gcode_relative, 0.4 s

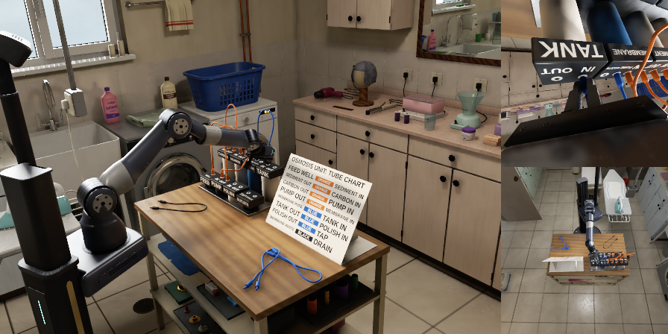R 785 -244 192, 73 9 -67, -13 99 -1, 12. Base. Camera -859 -1200 935, 78 50 -37, 51 -86 -6

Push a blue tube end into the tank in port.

G91 G1 X0.1 Y0.6 Z6.1 A0.0 B0.0 C0.0 S0.0
